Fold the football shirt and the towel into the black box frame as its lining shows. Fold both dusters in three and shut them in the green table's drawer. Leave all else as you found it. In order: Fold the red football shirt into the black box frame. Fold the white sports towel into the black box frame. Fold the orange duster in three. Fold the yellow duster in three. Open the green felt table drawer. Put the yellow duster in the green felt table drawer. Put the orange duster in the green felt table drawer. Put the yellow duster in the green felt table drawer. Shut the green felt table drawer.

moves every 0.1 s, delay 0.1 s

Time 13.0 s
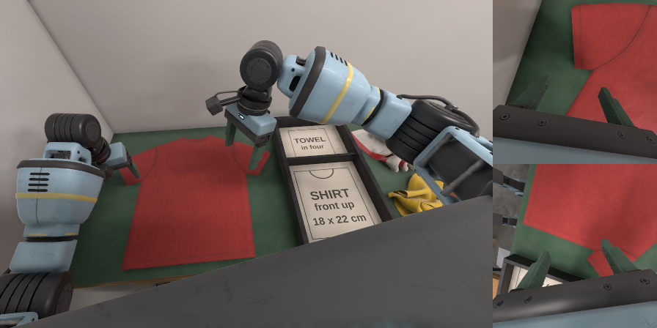C552 R495607335478596485440499580083e579571320 L412635340494599513592500538083e417604260 E485552

R476516464497509503500 L497501513505495503500
R477517465498509503493 L497501513506496503493
R477517465498509503500e492515494 L496501512506496502500
R475516466498509504494e490515494 L496501512505495502495
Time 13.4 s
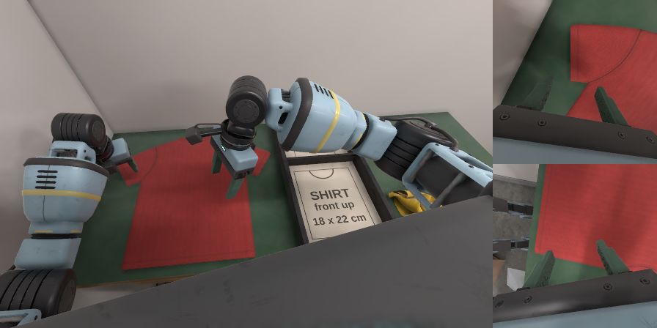C552 R485614319472595485452500588070e575578317 L411636346490597521590500544070e418603261 E485552

R471516473498508505500 L496502513504495502500
R466518479498508505495 L496504513504497502495
R464517484498508505500 L495502513504497502500
R464518484498507506494 L495502513503497502495
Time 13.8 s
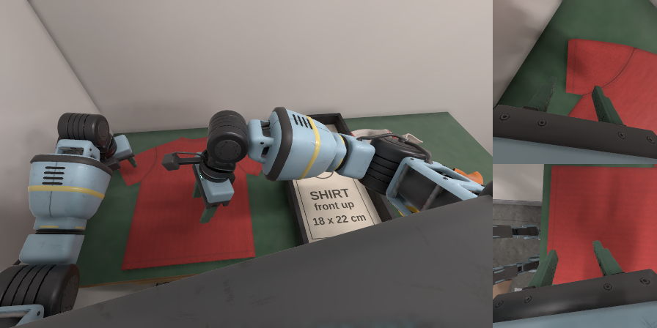C552 R471622309463592486463499593059e567586314 L409637352485596525587500550060e419602263 E485552

R464517485498507506500 L495502513503497502500
R464517485499508506494 L496503512504497502495
R464517484499508506500 L495503513504497502500
R464517484499508506495 L495503512503497502495
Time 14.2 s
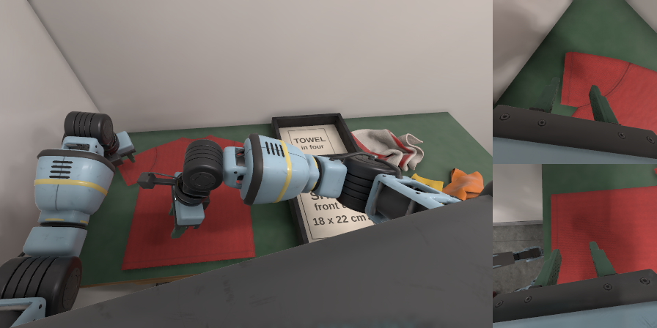C552 R455630302454588489474499597047e557593308 L407638357481594529584500554050e421600265 E485552

R464517484499508506500 L495502513503497502500
R464517484498508505494 L496503513503497502495
R465517485498507505500 L496502512504497502500
R467516486499507506500 L495503511504497502500
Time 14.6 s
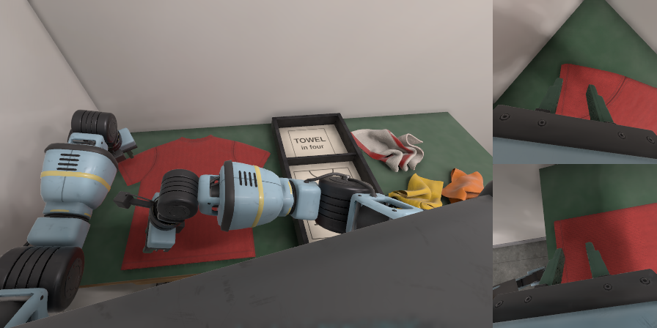C552 R439637295446584492485500599036e546600301 L405639363477592533582500558040e422597268 E485552

R479510491 L497502507
hold
hold
hold
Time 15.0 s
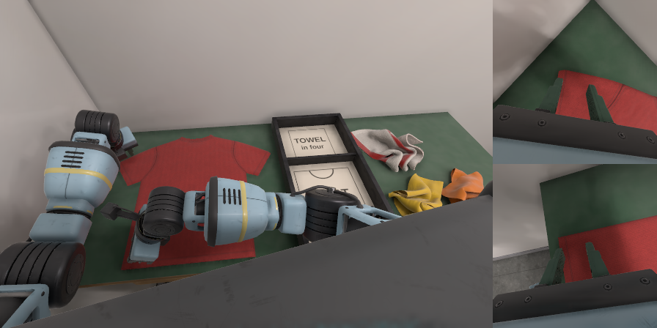C552 R434640293443582494489500599036e542601297 L404639365476591534581500559040e422596269 E485552

R495504499 L497504504
R489508498 L495508508
R487510497 L496510510
R488510498500501500500 L496510510
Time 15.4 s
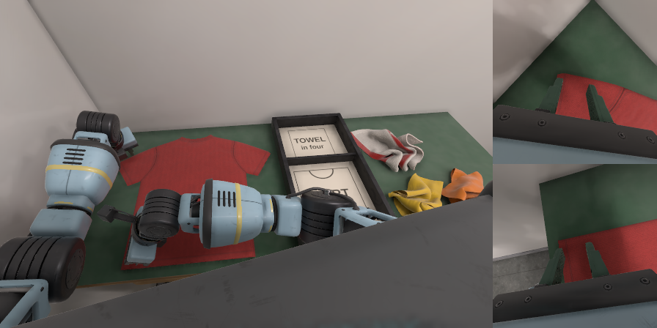C552 R430642292443582494489500599036e539602296 L402642367476591534581500559040e423593272 E485552

R488509498 L496510509
R489508499 L496508509
R493505499 L498505505
hold
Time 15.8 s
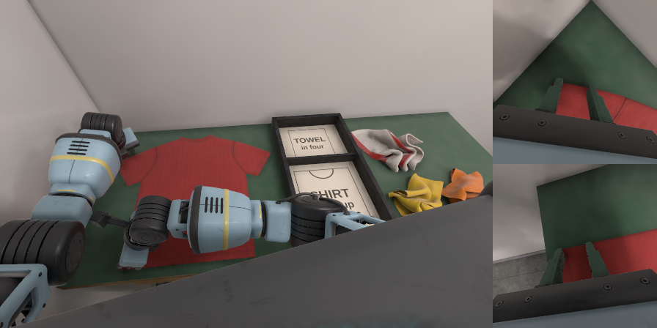C552 R426646291443582494490500599036e534602293 L401646371476591534581500559040e424588276 E485552

R500500500 L500500500
hold
hold
hold
R500502500 L500502500
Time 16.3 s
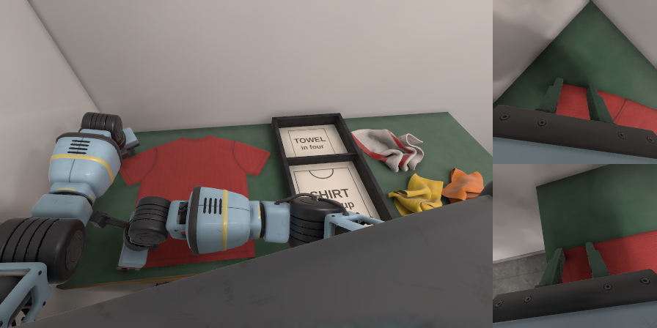C552 R426646291443582494490500599036e534602293 L401646371476591534581500559040e424588276 E485552

R500503500 L500503500
R500503500 L500503500
R500503500 L500503500
R500504499 L500504500
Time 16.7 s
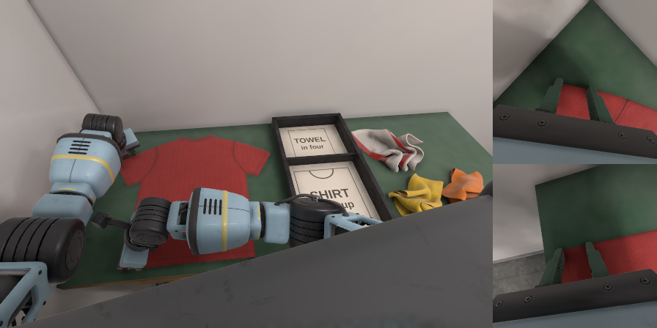C552 R426647292443582494490500599036e534602293 L401647371476591534581500559040e424587276 E485552

R500504499 L501504500
R500504500 L501504500
L500504500
L499503500
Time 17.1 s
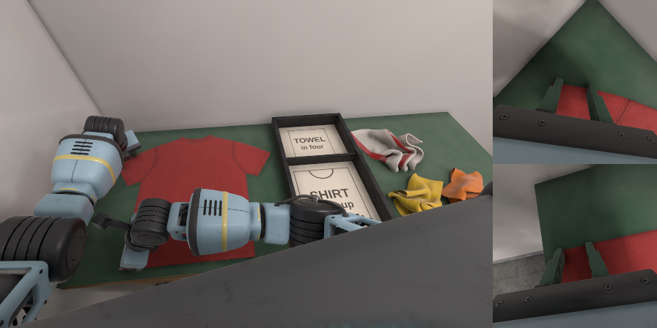C552 R425647292443582494490500599036e534602293 L401649371475591534581500559040e424587277 E485552

L499504500
hold
hold
hold
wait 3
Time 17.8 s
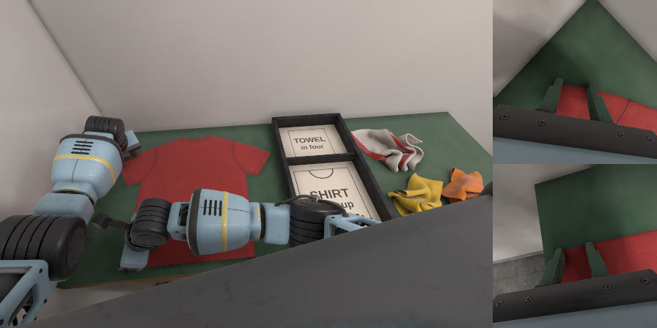C552 R425647292442582495490499599036e534602293 L401649371475591534581500559040e424587277 E485552

hold
R500504500499500499496 L500504500500500500496
R500504501
R500503501500500500492 L501504501500500500490
R500503501
R500504501499500499497 L501503501499500500497
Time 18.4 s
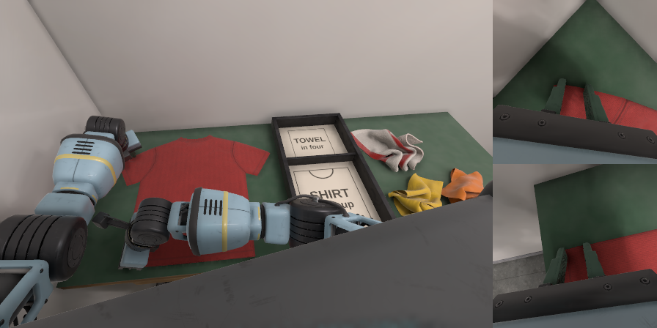C552 R425647292442581495490499599028e534602293 L401649372475590535581500559030e424587277 E485552

R500504502 L502504501
R500503502500500499495 L502504501500500499496
R500503503 L502504501
R500504502500500499497 L502504501500500499496
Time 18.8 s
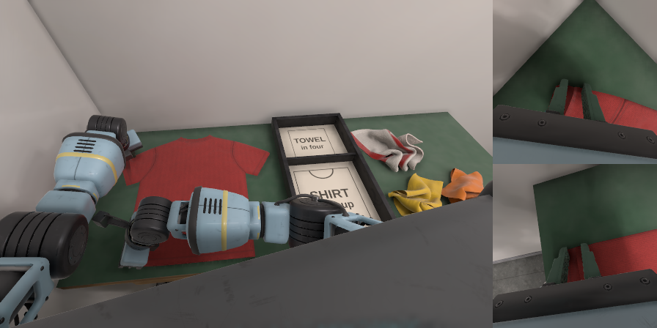C552 R425647293443582494490500599021e534602293 L402649372475590534581500559024e425586278 E485552

R500504503
R500503503499500500495 L502503501500500500495
L502504501
R500504503500500499496 L502504501499499499496
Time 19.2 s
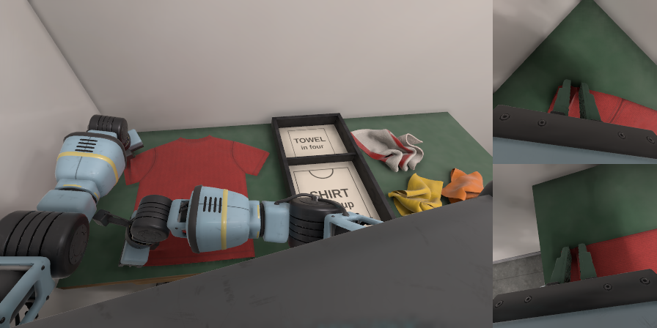C552 R425647293442581494490500599014e534602293 L402649372475590535581500558015e425586278 E485552

L502504501
R500504503500500499497 L502504501500500499497
L502504501
R500504503500500500497 L502504501500500500497
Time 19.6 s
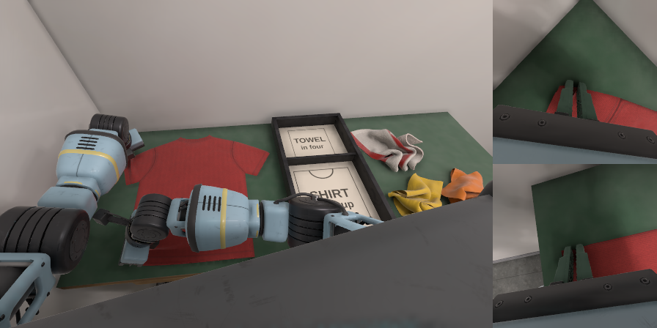C552 R425647294443582494489500599007e534602293 L403649373475590534581500559008e426584279 E485552

R500504504 L503504502
R501504504
R500504505 L503504501
L502504501
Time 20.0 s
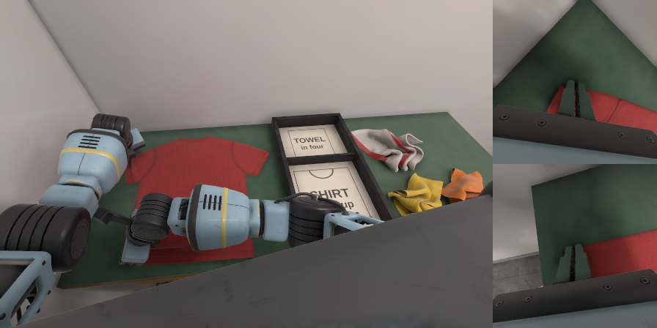C552 R425647294442581493489500599004e534602294 L404649373474590534581501559004e427584280 E485552

hold
R501503503
hold
R501504503 L501505500
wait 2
R502499503 L504496501500501499500
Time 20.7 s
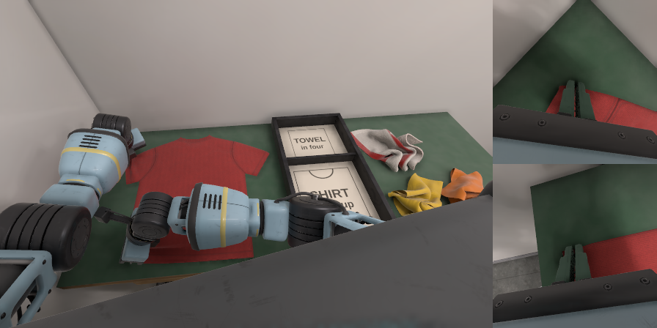C552 R425647295442581493489500599004e534601294 L404649374474590535581501559004e427583280 E485552

R504494503500501500500 L506487500
R505489502500501502500 L507480501501501500500
R505488500500500502500 L509479500501502501500
R506489500500500502500 L511480500501502501500
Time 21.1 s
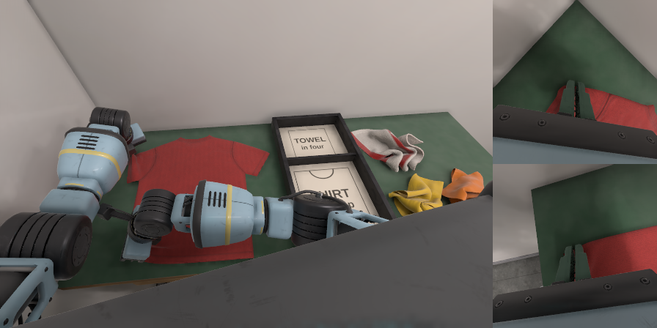C552 R427644295441581494490500599004e536601294 L407642373475590536582500557004e426587277 E485552

R506489501500500502500 L511482501501501501500
R507490500499500502500 L513483502501501501500
R508491500499500502500 L514483502501502500500
R509491500 L515484501501502500500
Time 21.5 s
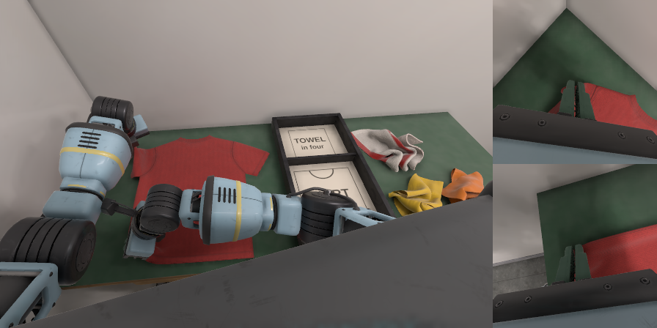C552 R430639295438579494490500599004e541602296 L413633374475589538583500555004e428589276 E485552

R509492501500500501500 L516486501501502501500
R509493501500500502500 L518487501501501501500
R510494501499500502500 L518488501501501500500
R511494501499500502500 L519489502501502500500
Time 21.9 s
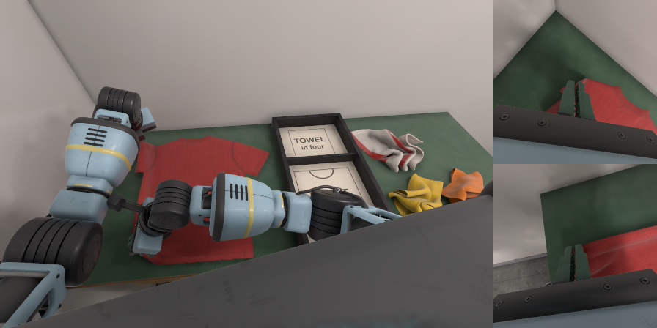C552 R434635296437577493490500599004e546602298 L420627375475588540585499553004e431590276 E485552

R511494501500500502500 L520491502501502501500
R511495501500500502500 L520493502501501501500
R512496501500500502500 L521494501501501501500
R512498501500500502500 L521496501501502501500
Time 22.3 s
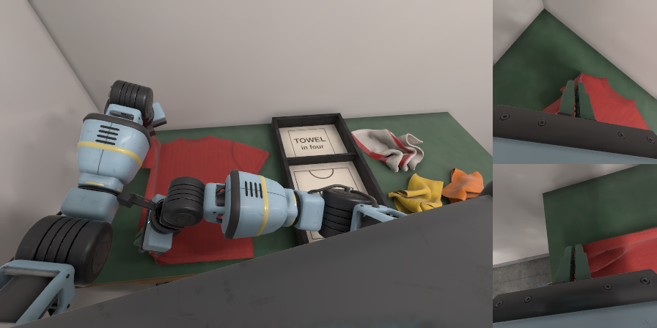C552 R439633296434575493490500599004e552603299 L429623375475587542586500551004e435590277 E485552

R511499501 L520498502501502500500
R507500501499500501500 L513499502501501500500
R502500500
R500500500500500500500
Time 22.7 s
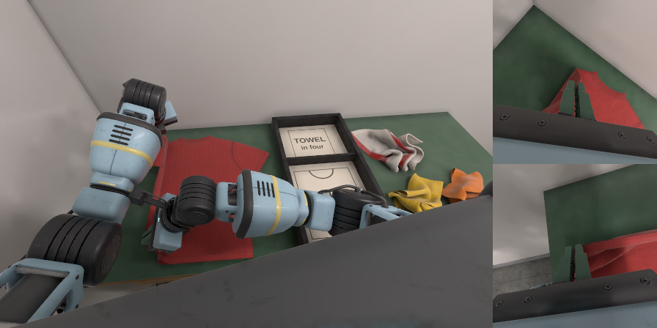C552 R442633297433574493490500599004e556604299 L435622376475586544587499550004e437590277 E485552

hold
R500500500
hold
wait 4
R505501500500500501500 L509500500
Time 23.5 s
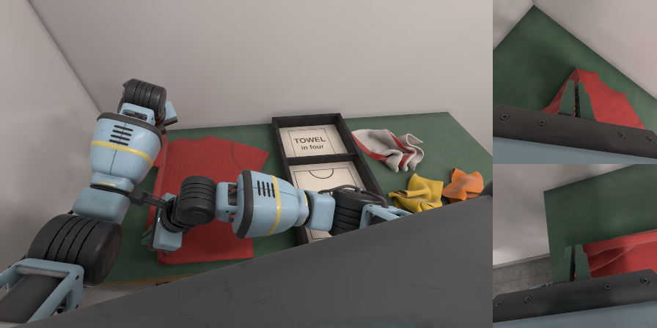C552 R442632297433574493490500599004e556604299 L435622376475586544587499550004e437590277 E485552

R510501501 L518501501501501501500
R513501502500500502500 L523503502501502501500
R512501501 L522504502501502501500
R511503501499500502500 L520506502501502500500
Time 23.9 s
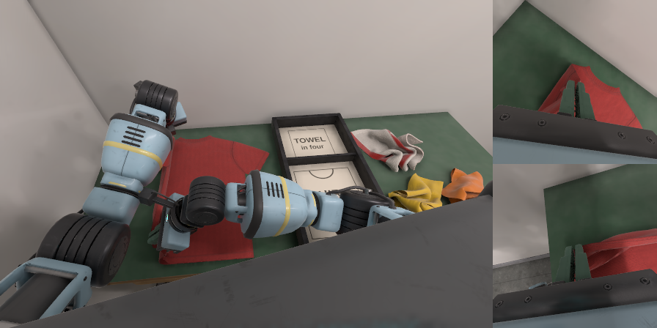C552 R447633297432573493490500599004e560604299 L442623377475586545587500548004e440590277 E485552

R511504501499500502500 L520508501501502500500
R511506501500500502500 L519509501502501501500
R510505501500500502500 L519510502502501501500
R510507500500500502500 L518513501501502501500
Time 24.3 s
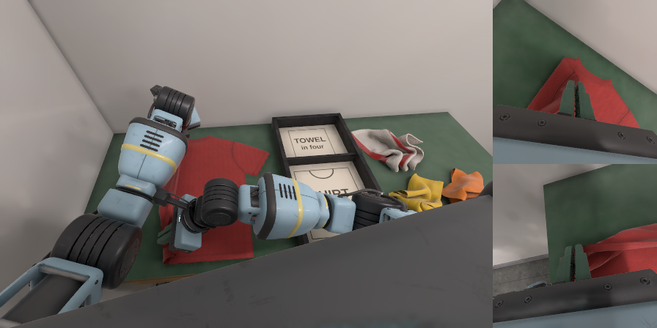C552 R451635298429571493490500599004e566606298 L451626377476584548588499547004e445590277 E485552

R510508501500500502500 L517513501
R509509501 L515515501501502500500
R508508501500500502500 L514515502
R507510500 L513518501501502501500
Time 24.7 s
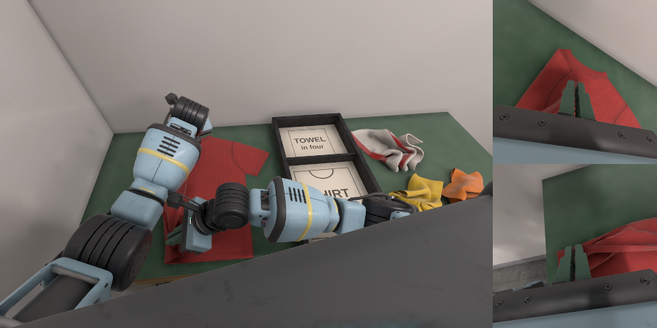C552 R456639298427568493490500599004e573607296 L459634378476584549590499544004e450591277 E485552

R507510500499500502500 L512517501502502501500
R506510501499500502500 L510519500
R505511501500500502500 L510519501501501500500
R504511500500500502500 L508519501502502501500e502497502
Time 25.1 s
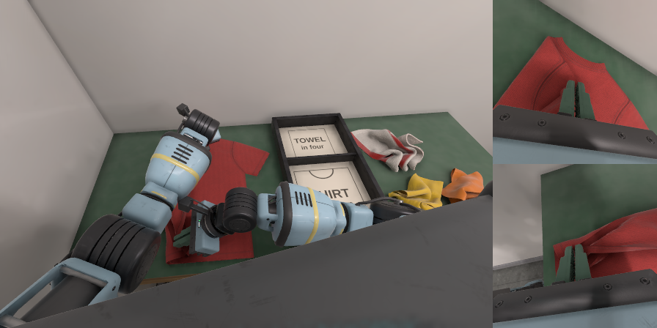C552 R458643298425566492490500599004e576608294 L463641378477582552591499542004e454590276 E485552

R504510500 L506518501e499497502
R502507500 L502511500e499498502
R501504500500501500500
L500500500
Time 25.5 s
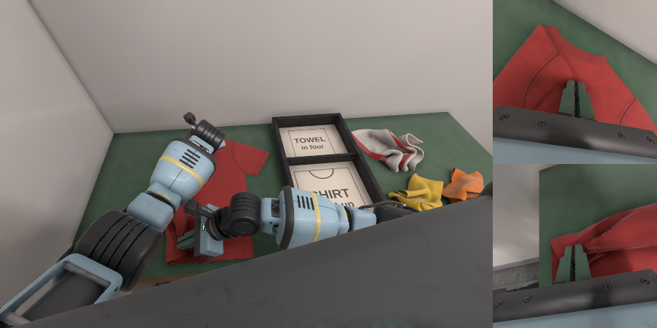C552 R459646298424565493490500600004e578609292 L465646379476581553591500541004e454589277 E485552

hold
hold
R495496500 L498499500
R490491500 L496498500
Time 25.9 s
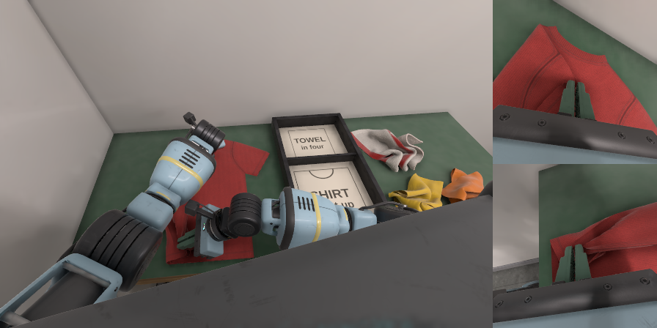C552 R459645298424565493491500600004e577609292 L465646379477581553591499541004e453589277 E485552

R487488500 L495498500
R487488500 L496498500
R486491500 L497498500
R485494500 L497499500
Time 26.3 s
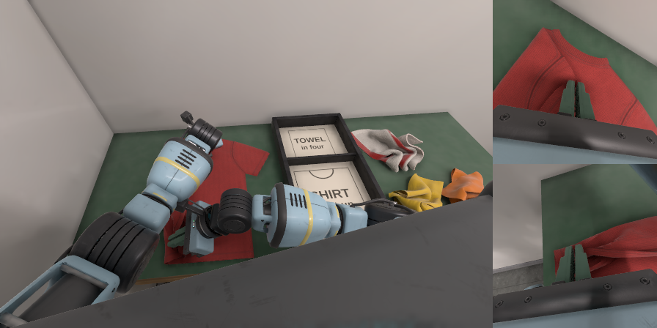C552 R453641298424565493491500600004e571608294 L463645378477581553591499541004e452590277 E485552

R485496499 L497500500
R487497498
R494502499 L499501500
R501507500 L500502500
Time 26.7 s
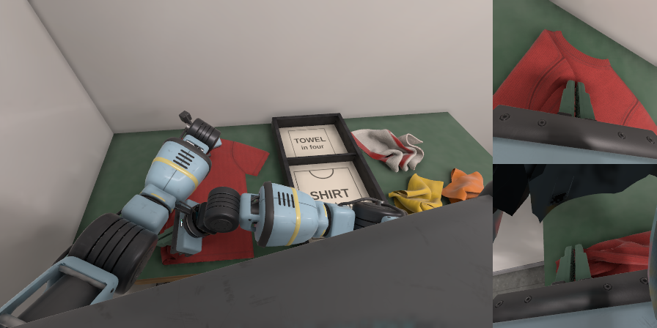C552 R448640298425565493491500600004e566609294 L462645378477582553591499541004e451591276 E485552

R505509500 L501503500
R506509500 L502503500
R506509500 L502503500
R505509501 L502502500
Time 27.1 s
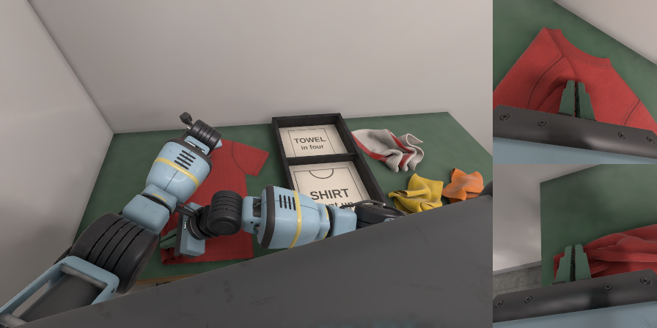C552 R450644298424565493490500600004e569609293 L463647378477581553591500541004e452590277 E485552

R503506501
hold
hold
hold
R501501500500500500510 L501502500500500500505
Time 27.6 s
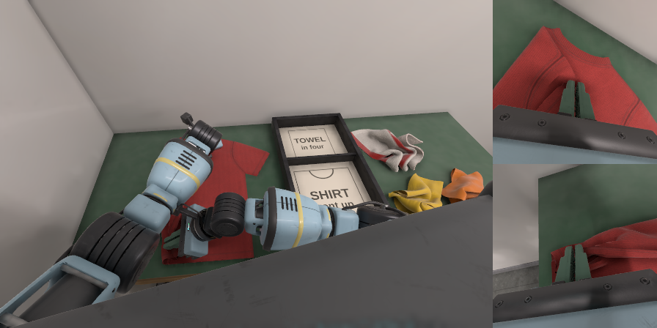C552 R451645298424565493491500600004e569610293 L463647378477581553591500541004e452590277 E485552

R501501501500499500513 L501502500500500500513
R500501501 L500502500
R499501501500500500509 L499503500500500500509
R499502501
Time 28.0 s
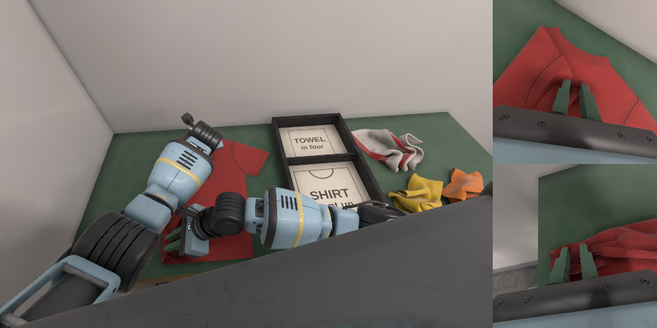C552 R451645298424565492490500599026e569609293 L464647379477581554591499541026e453590277 E485552

R501501501500500500504 L499503499499500500505
R505499501 L500499498
R510496502500500500505 L501495496499500500504
R512493502 L502491495500500500500
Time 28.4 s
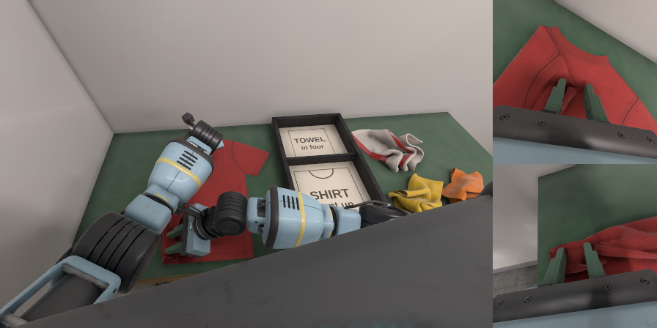C552 R453645299424565492490500599034e572609293 L464646377477582553591500541034e452591276 E485552

R514491502 L503488495
R521484504e521490507 L499483492
R529477508 L494476489
R531473509 L492473487
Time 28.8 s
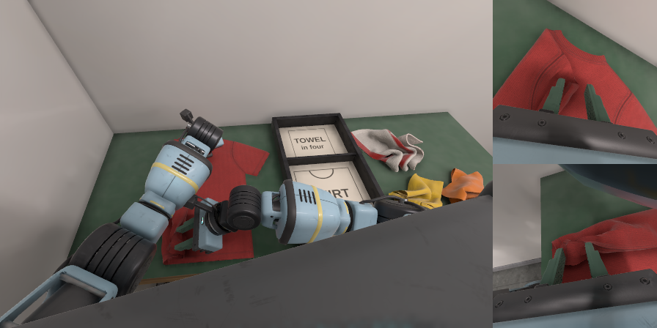C552 R462638301424565493490500599034e581605296 L464638374477581553591499540034e449596273 E485552

R532474509499501499500 L491476486499501500503
R532482513498507497500 L488486484497504500500
R532491518497513494503 L485495481495508500500
R531496519496515493500 L483501479494510500500
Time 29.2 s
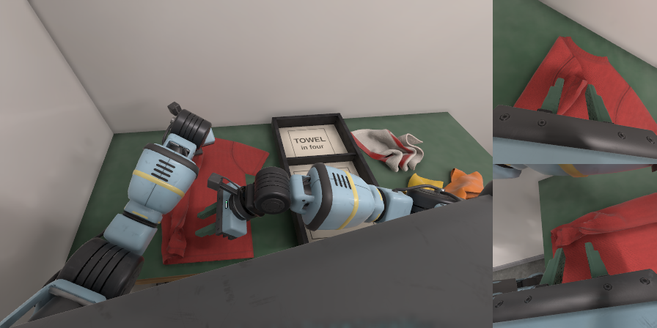C552 R477630307427568499500503600037e593600297 L458632367480583551594501534037e442601268 E485552

R531495520497516493500 L483500479494511500500
R532495520497516492500 L483501479493511500500
R532495519496516492500 L483501479493511500500
R532496519496516493500 L483501479493511500500
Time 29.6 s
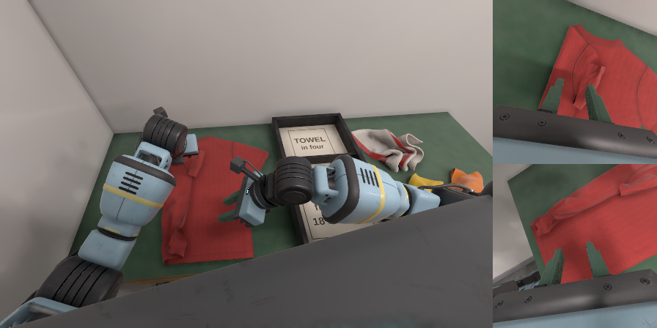C552 R491627316436576512525506597037e601596296 L451632357489588546598503518037e433606263 E485552

R532496519496516493500 L483501479494510499500
R532495519497516493500 L483500479494510499500e477503490
R533495520497516492500 L483500479493511500500
R533495519496516492500 L483500479493511500500
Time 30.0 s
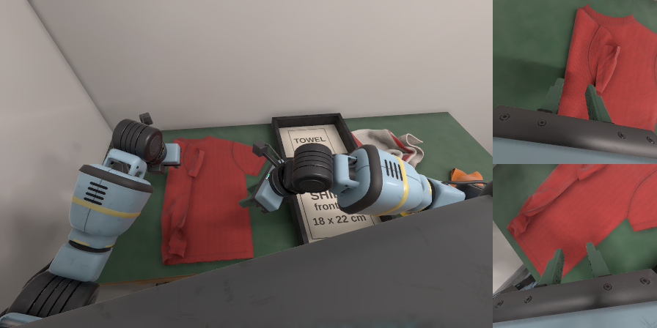C552 R505625324449583522549507587037e607592295 L444632348496592539600504501037e423607258 E485552

R533495518496516493500 L483501479493510500500
R534495519496516493500 L482501478493510500500
R533494518496516492503 L482500478494511499500
R533494518497516492500 L482500478494511499500
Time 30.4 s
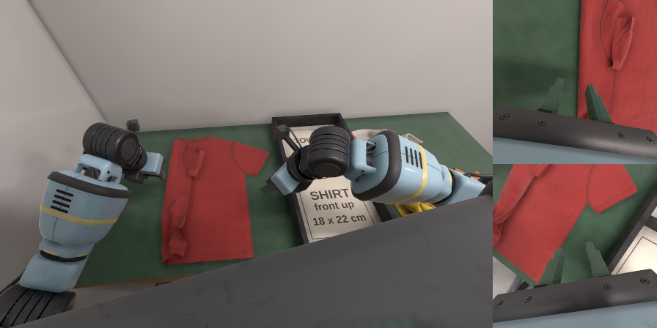C552 R519623332464589527569506572039e612587295 L436632338502595530599502485037e415608253 E485552

R533495518497516492500e509486503 L482500478493511500500
R534495518496516493500 L483500478493511500500
R532494517496515493500 L484500480494510500500
R519497510498509495500 L490501487496506500500
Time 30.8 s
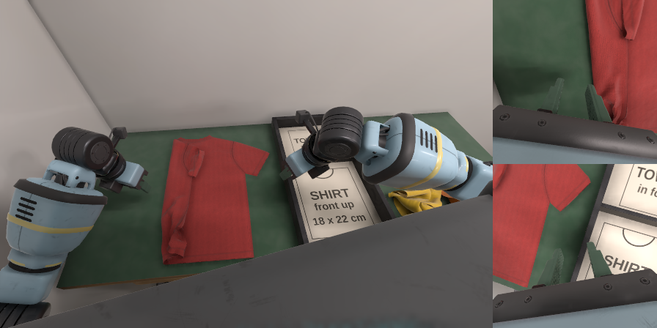C552 R534620340481594529584501553040e615582296 L429632329506598520595500469037e408607249 E485552

R506499503
L496499499
R498499499500500500500 L496499500
R497501501500501500497 L498500500500498500497
